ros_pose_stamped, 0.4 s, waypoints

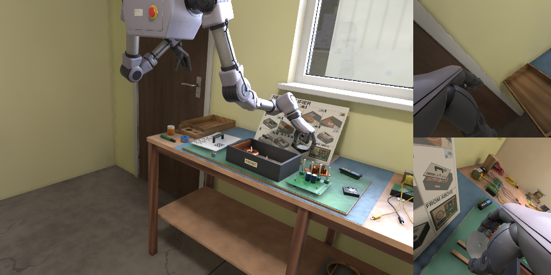R 451 -485 92, 1 -1 -100, 6 -100 1, 50, tips 15 13 125, 23 78 126, 5 78 125, -12 41 61, -27 39 55. L 440 320 353, 0 0 -100, -100 0 0, 96, tips 15 12 123, 26 -105 124, 5 -106 125, -16 -106 122, -40 -102 103. Base. Camera -809 -943 536, 73 60 -32, 65 -75 7
right_pose: {position: {x: 0.4514, y: -0.4855, z: 0.0925}, orientation: {x: 1.000, y: 0.028, z: 0.003, w: 0.007}}
right_gripper: {position: 0.0501}
right_thumb: {thumb_x: 0.0147, thumb_y: 0.0127, thumb_z: 0.1246}
right_index: {index_x: 0.0233, index_y: 0.0780, index_z: 0.1256}
right_middle: {middle_x: 0.0050, middle_y: 0.0776, middle_z: 0.1254}
right_ring: {ring_x: -0.0115, ring_y: 0.0412, ring_z: 0.0609}
right_little: {little_x: -0.0273, little_y: 0.0386, little_z: 0.0554}
left_pose: {position: {x: 0.4403, y: 0.3199, z: 0.3534}, orientation: {x: 0.708, y: -0.707, z: -0.001, w: 0.001}}
left_gripper: {position: 0.0960}
left_thumb: {thumb_x: 0.0150, thumb_y: 0.0120, thumb_z: 0.1231}
left_index: {index_x: 0.0259, index_y: -0.1055, index_z: 0.1244}
left_middle: {middle_x: 0.0050, middle_y: -0.1062, middle_z: 0.1253}
left_ring: {ring_x: -0.0161, ring_y: -0.1063, ring_z: 0.1217}
left_little: {little_x: -0.0397, little_y: -0.1020, little_z: 0.1032}
base: {forward: 0.0000, left: 0.0000, turn_left: 0.000}

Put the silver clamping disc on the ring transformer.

right_pose: {position: {x: 0.3993, y: -0.4297, z: 0.1214}, orientation: {x: 0.974, y: 0.227, z: 0.002, w: 0.006}}
right_gripper: {position: 0.0351}
right_thumb: {thumb_x: 0.0151, thumb_y: 0.0170, thumb_z: 0.1243}
right_index: {index_x: 0.0234, index_y: 0.0749, index_z: 0.1254}
right_middle: {middle_x: 0.0050, middle_y: 0.0766, middle_z: 0.1251}
right_ring: {ring_x: -0.0114, ring_y: 0.0407, ring_z: 0.0612}
right_little: {little_x: -0.0270, little_y: 0.0384, little_z: 0.0556}
left_pose: {position: {x: 0.4396, y: 0.3203, z: 0.3534}, orientation: {x: 0.708, y: -0.707, z: -0.001, w: 0.001}}
left_index: {index_x: 0.0259, index_y: -0.1054, index_z: 0.1244}
base: {forward: -0.0001, left: 0.0002, turn_left: 0.000}
